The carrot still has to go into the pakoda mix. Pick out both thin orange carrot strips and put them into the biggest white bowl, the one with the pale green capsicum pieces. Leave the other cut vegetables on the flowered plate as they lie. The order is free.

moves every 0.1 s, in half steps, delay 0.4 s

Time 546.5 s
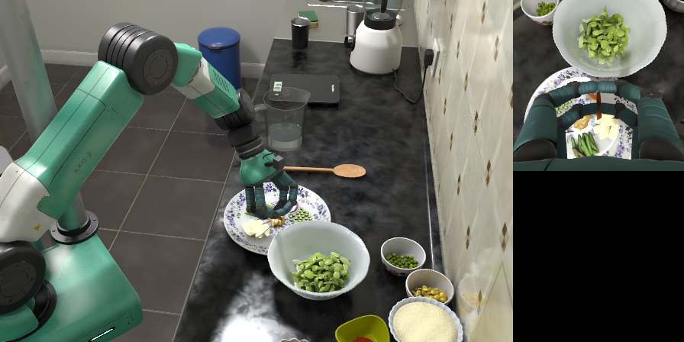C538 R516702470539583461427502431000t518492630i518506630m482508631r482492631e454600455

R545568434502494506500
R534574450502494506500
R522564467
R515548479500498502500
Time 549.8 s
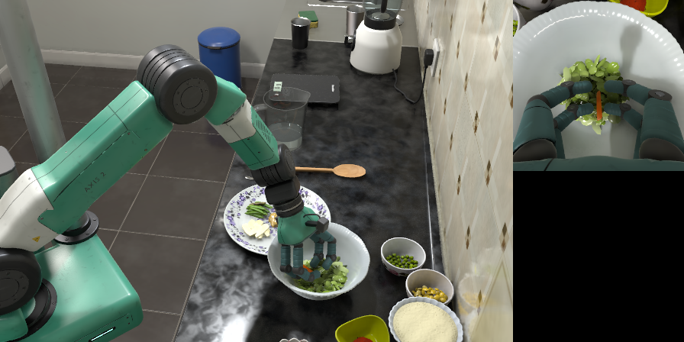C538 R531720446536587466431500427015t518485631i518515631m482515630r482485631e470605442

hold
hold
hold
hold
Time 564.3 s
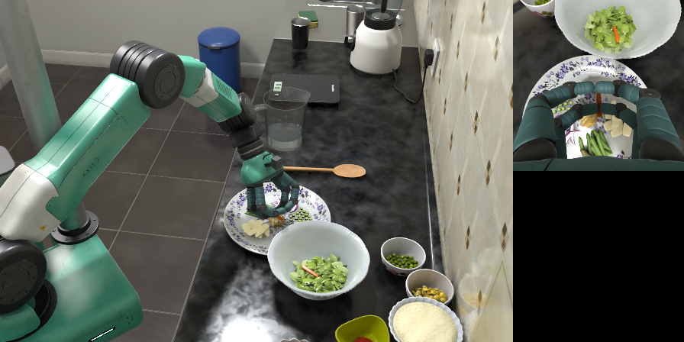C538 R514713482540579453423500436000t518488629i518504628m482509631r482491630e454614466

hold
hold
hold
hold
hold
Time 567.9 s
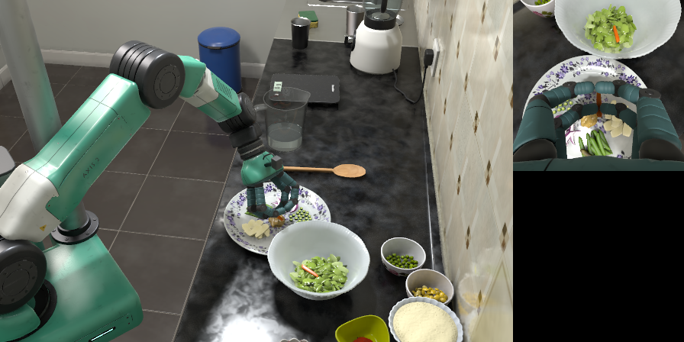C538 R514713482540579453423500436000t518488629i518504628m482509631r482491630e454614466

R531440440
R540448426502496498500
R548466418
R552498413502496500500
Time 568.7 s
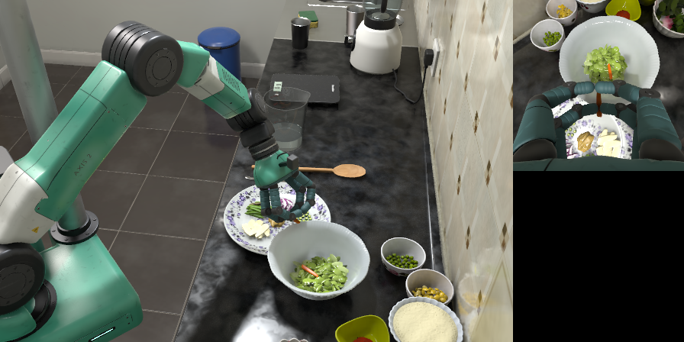C538 R525701460543579456426503433000t518488629i518504628m482509631r482491630e458599451

R540558452498496502500
R530548468498496502500
R521538479
R513524487500498502500
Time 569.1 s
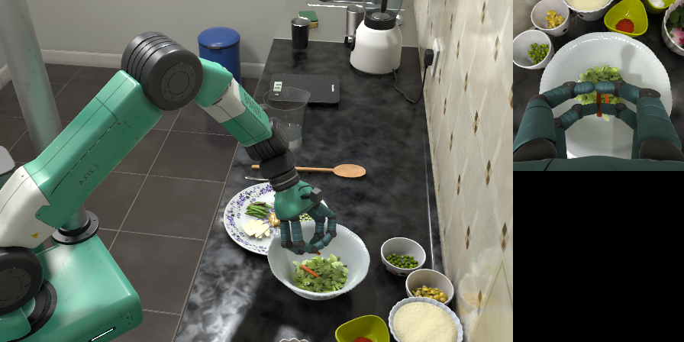C538 R534710447542580458428502431000t518488629i518504628m482509630r482491630e467603444

R508516492m500496497
R504508496t500499500i500503500m500498498r500502498
Rt500498501i500508501m500503499r500497499
Rt500497501i500511502m500506500r500493500
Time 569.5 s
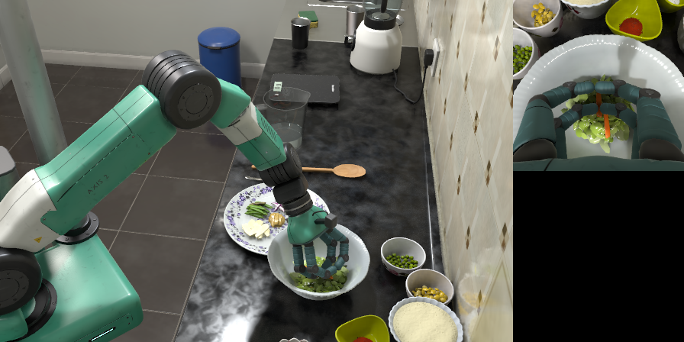C538 R538718442541581458429500430000t518488629i518504628m482509630r482491630e473609442

Rt500498501i500509502m500506501r500493501
hold
hold
hold
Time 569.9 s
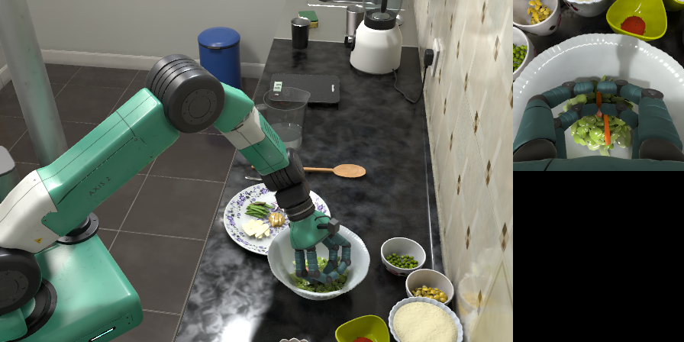C538 R539719442541581458429500429010t518485630i518512629m482513630r482488630e473609442

Rm500501501
hold
hold
Rm500501500
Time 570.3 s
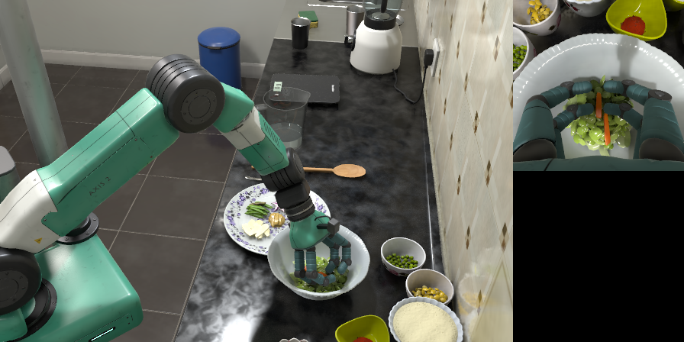C538 R539719442541581458429500429014t518485630i518515630m482515630r482485630e473609442

hold
hold
hold
hold
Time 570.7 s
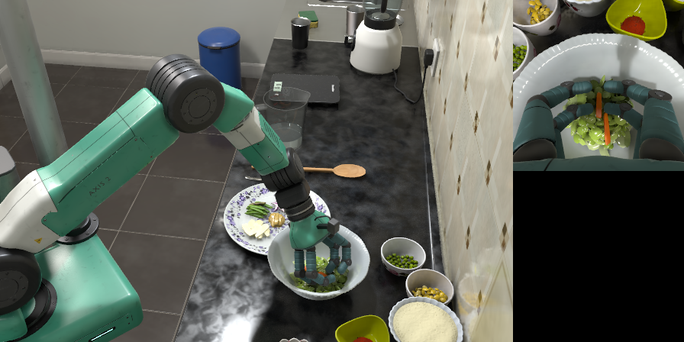C538 R539719442541581458429500429014t518485630i518515630m482515631r482484630e473609442

hold
hold
hold
Rm500501501
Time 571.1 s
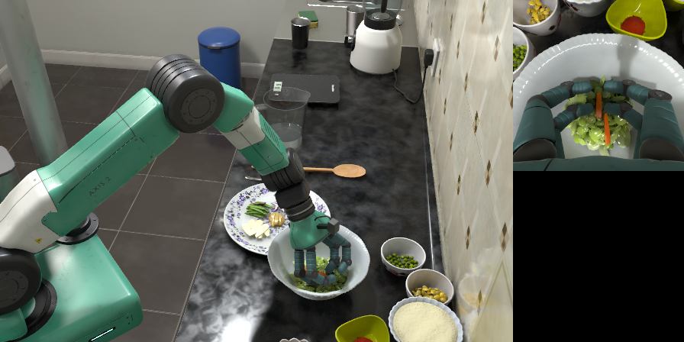C538 R539719442541581458429500429014t518485630i518515630m482516630r482484630e473609442

R500498500
R498482504
R494462508
R489436513
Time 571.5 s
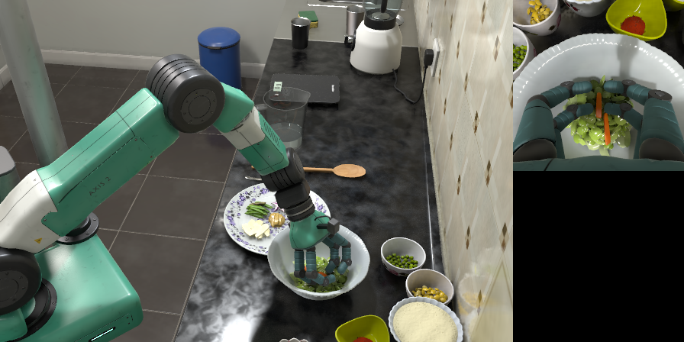C538 R539719442541581458429500429014t518485630i518515630m482516630r482484630e473609442

R485422515t500494500i500507500m500505499r500494500
R485410517t500483501i500518502m500517501r500482502
R485408517t500481508i500526515m500526514r500474515
R483408515t500481514m500521514
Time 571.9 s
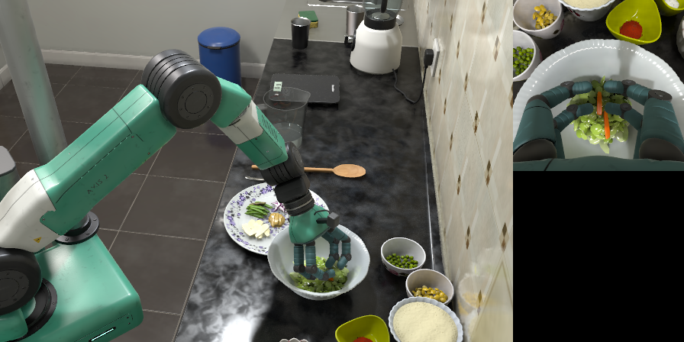C538 R538713443541581458429500429014t518485630i518515630m482516631r482484630e470605442

R483418513t500487512
R487434511
R492452508t500498502i500501501
R496474504
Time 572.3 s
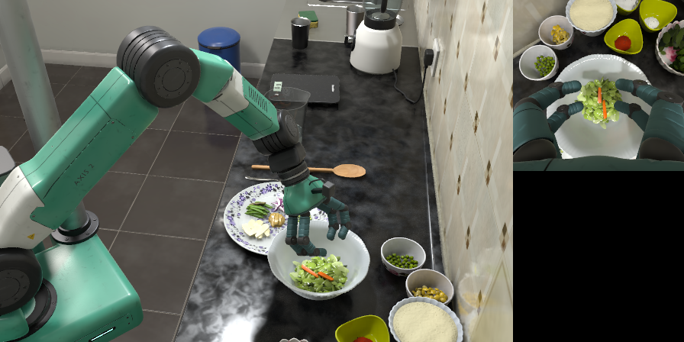C538 R534693446542581459429500429064t518461642i518541644m482542644r482458644e463594439

hold
hold
hold
hold
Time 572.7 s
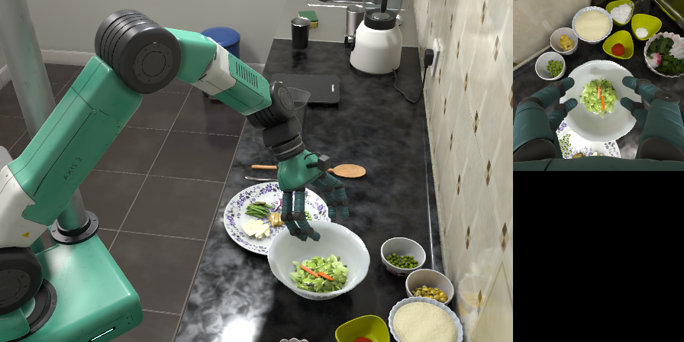C538 R532685448541581459429500429070t518458645i518543646m482543645r482457645e458589438

hold
hold
hold
hold
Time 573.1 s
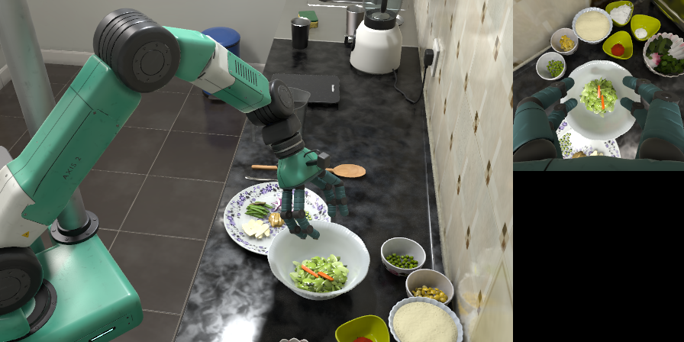C538 R532685448541581458429500429070t518458645i518543646m482543645r482457645e458589438

hold
hold
hold
hold
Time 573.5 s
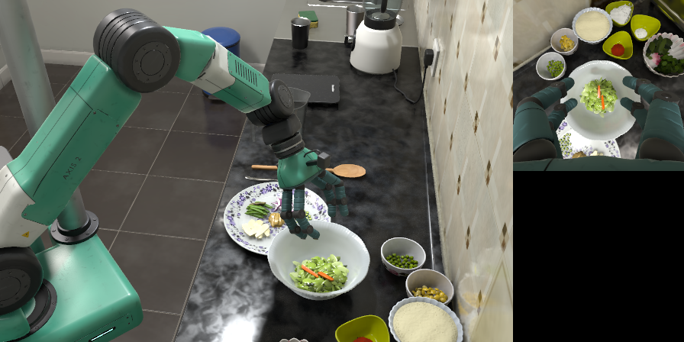C538 R532685448541581458429500429070t518458645i518543646m482543645r482457645e458589438

hold
hold
hold
hold
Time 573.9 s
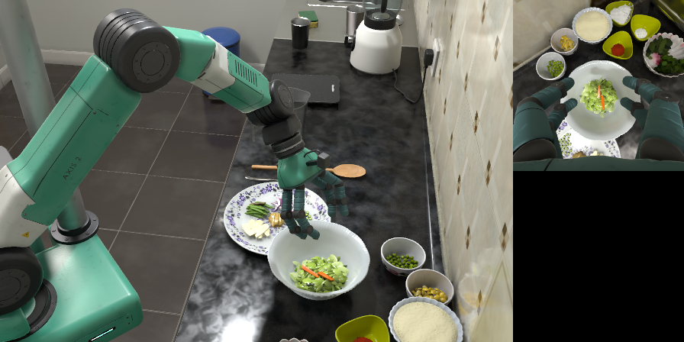C538 R532685448541581458429500429070t518458645i518543646m482543645r482457645e458589438

hold
hold
hold
hold
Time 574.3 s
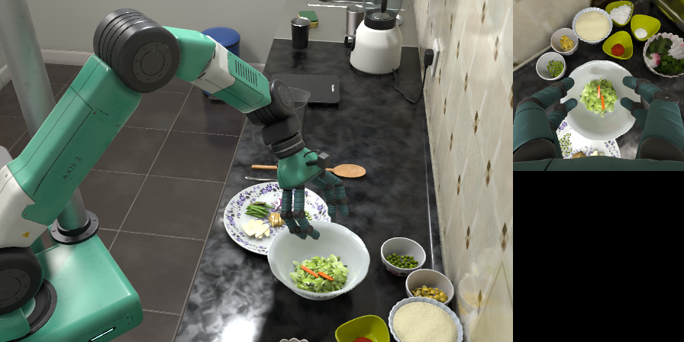C538 R532685448541581458429500429070t518458645i518543646m482543645r482457645e458589438

hold
hold
hold
hold
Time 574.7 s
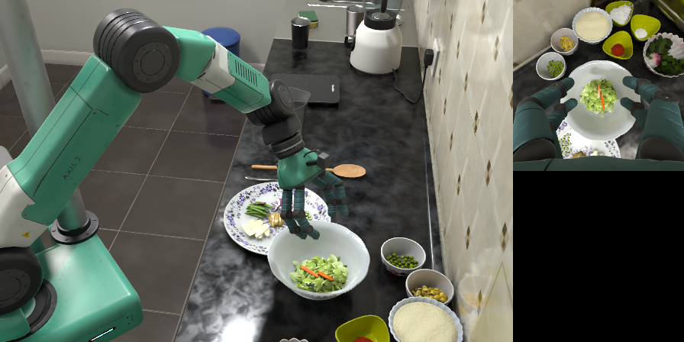C538 R532685448541581458429500429070t518458645i518543646m482543645r482457645e458589438

hold
hold
hold
hold
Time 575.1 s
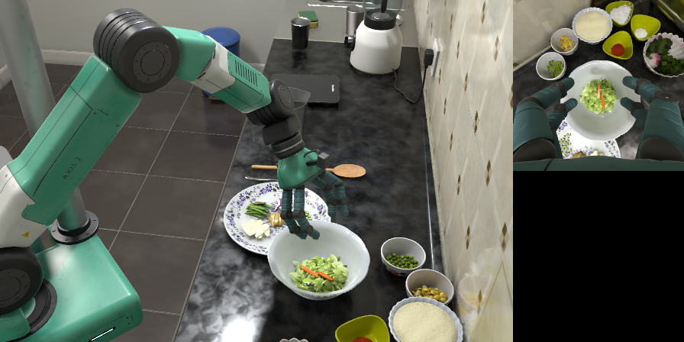C538 R532685448541581458429500429070t518458645i518543646m482543645r482457645e458589438

hold
hold
hold
hold
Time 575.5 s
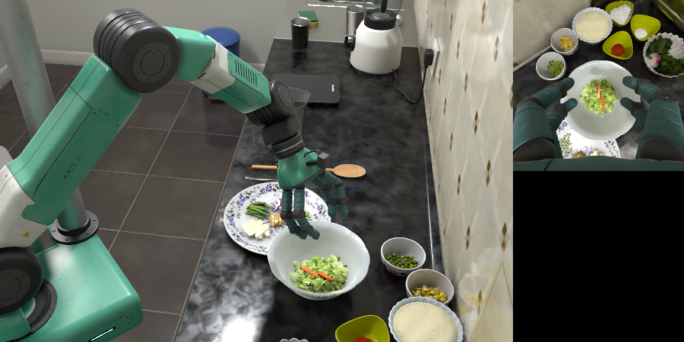C538 R532685448541581458429500429070t518458645i518543646m482543645r482457645e458589438

hold
hold
hold
hold
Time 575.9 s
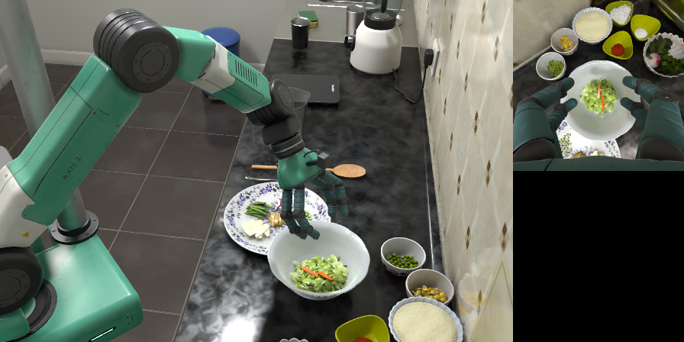C538 R532685448541581458429500429070t518458645i518543646m482543645r482457645e458589438

hold
hold
hold
hold
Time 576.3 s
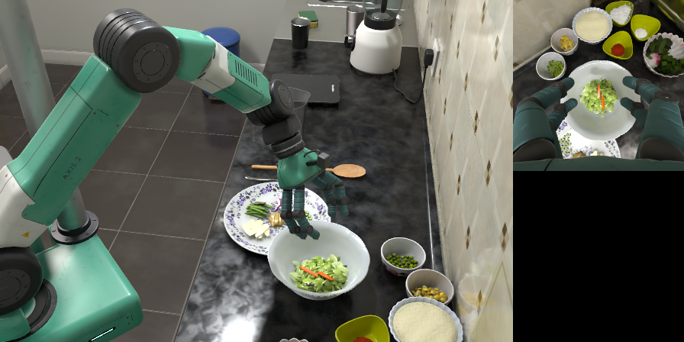C538 R532685448541581458429500429070t518458645i518543646m482543645r482457645e458589438

hold
hold
hold
hold
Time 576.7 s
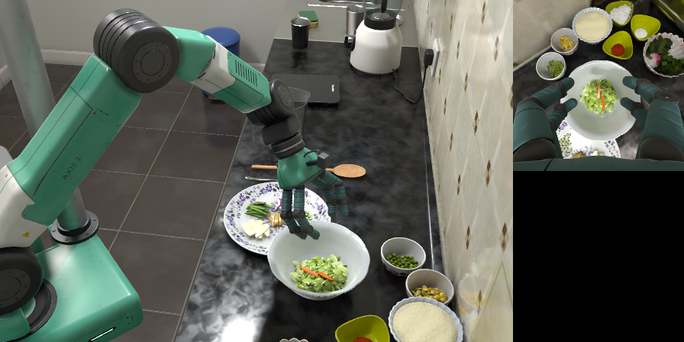C538 R532685448541581458429500429070t518458645i518543646m482543645r482457645e458589438

hold
hold
hold
hold
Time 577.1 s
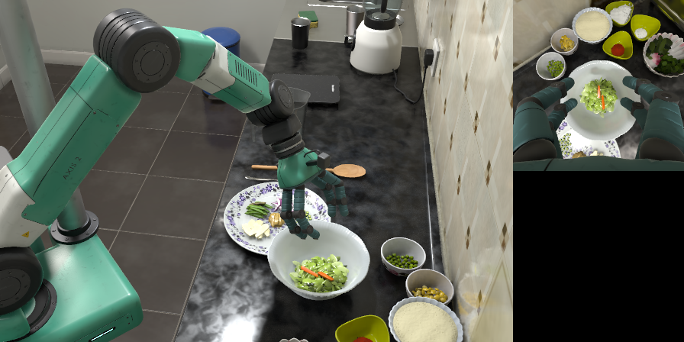C538 R532685448541581458429500429070t518458645i518543646m482543645r482457645e458589438

hold
hold
hold
hold
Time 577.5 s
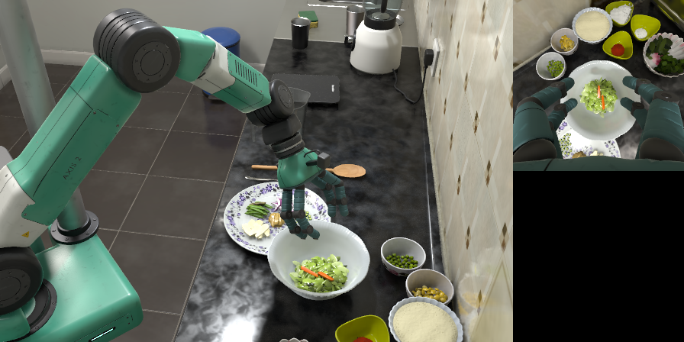C538 R532685448541581458429500429070t518458645i518543646m482543645r482457645e458589438

hold
hold
hold
hold
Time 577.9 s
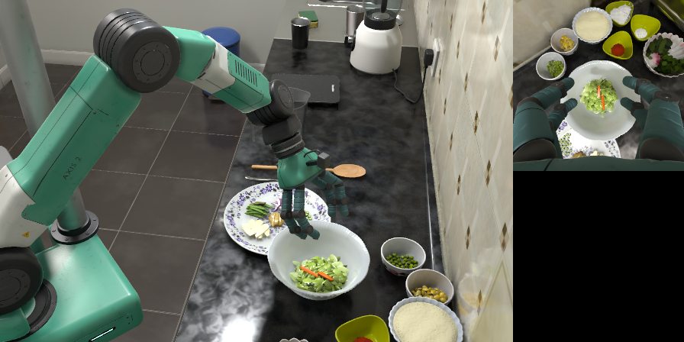C538 R532685448541581458429500429070t518458645i518543646m482543645r482457645e458589438

hold
hold
hold
hold
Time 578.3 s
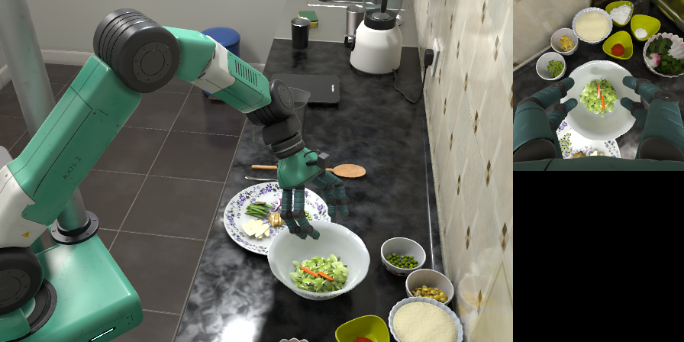C538 R532685448541581458429500429070t518458645i518543646m482543645r482457645e458589438

hold
hold
hold
hold
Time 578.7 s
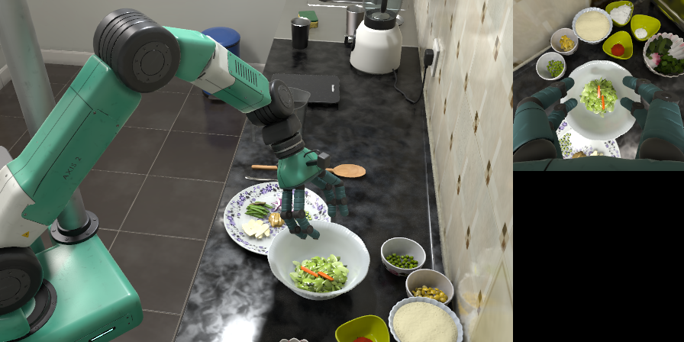C538 R532685448541581458429500429070t518458645i518543646m482543645r482457645e458589438

hold
hold
hold
hold
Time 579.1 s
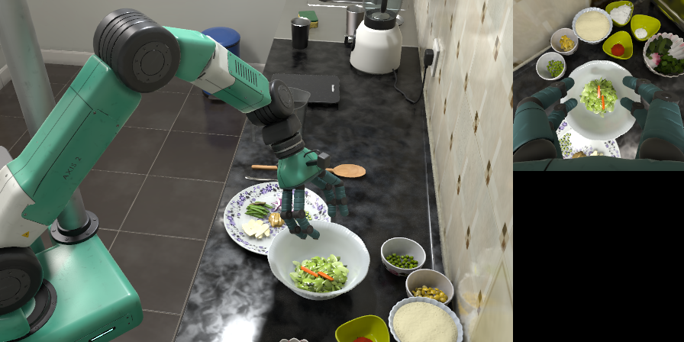C538 R532685448541581458429500429070t518458645i518543646m482543645r482457645e458589438

hold
hold
hold
hold
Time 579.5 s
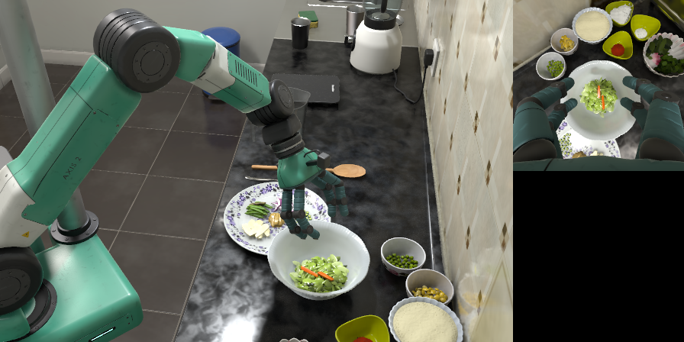C538 R532685448541581458429500429070t518458645i518543646m482543645r482457645e458589438

hold
hold
hold
hold
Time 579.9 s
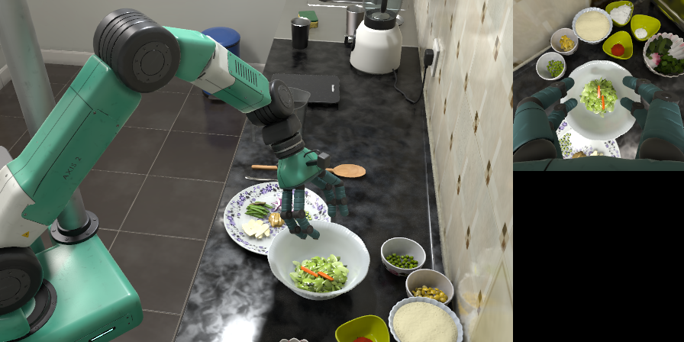C538 R532685448541581458429500429070t518458645i518543646m482543645r482457645e458589438

hold
hold
hold
hold
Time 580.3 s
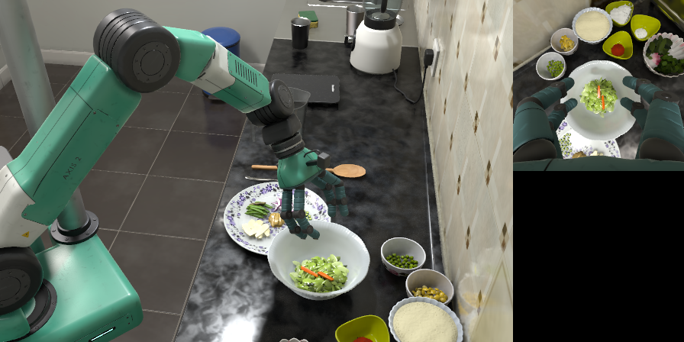C538 R532685448541581458429500429070t518458645i518543646m482543645r482457645e458589438

hold
hold
hold
hold
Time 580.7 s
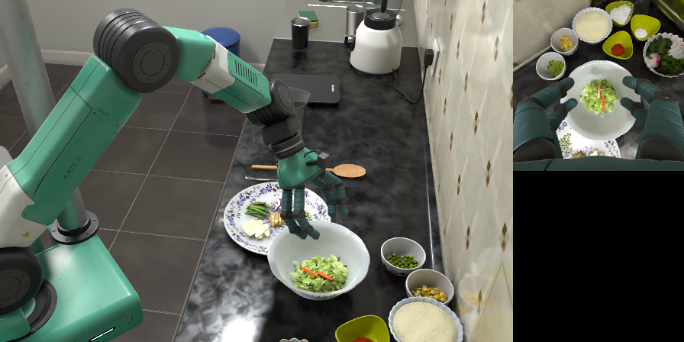C538 R532685448541581458429500429070t518458645i518543646m482543645r482457645e458589438

hold
hold
hold
hold
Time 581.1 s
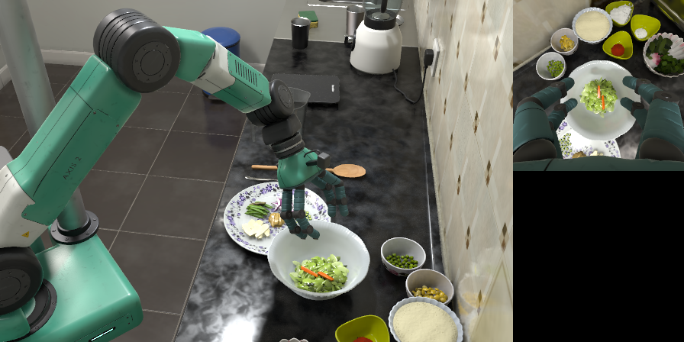C538 R532685448541581458429500429070t518458645i518543646m482543645r482457645e458589438

hold
hold
hold
hold
hold
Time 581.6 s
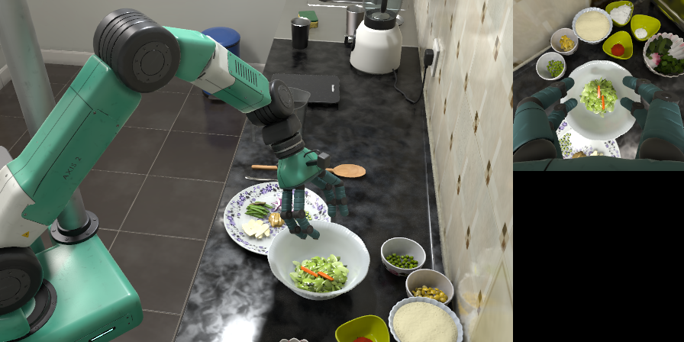C538 R532685448541581458429500429070t518458645i518543646m482543645r482457645e458589438

hold
hold
hold
hold
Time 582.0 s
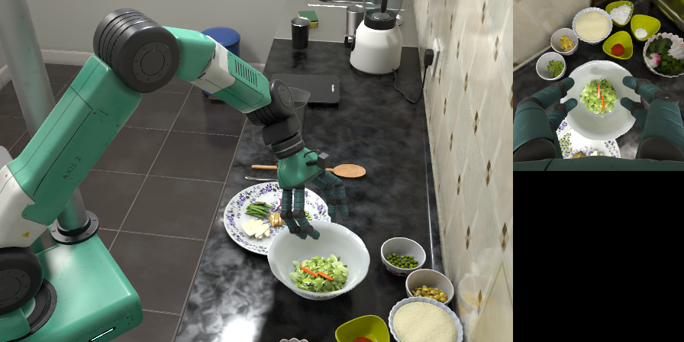C538 R532685448541581458429500429070t518458645i518543646m482543645r482457645e458589438

hold
hold
hold
hold
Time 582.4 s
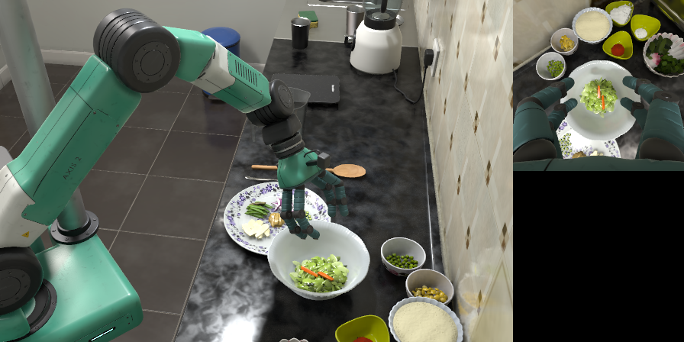C538 R532685448541581458429500429070t518458645i518543646m482543645r482457645e458589438

hold
hold
hold
hold
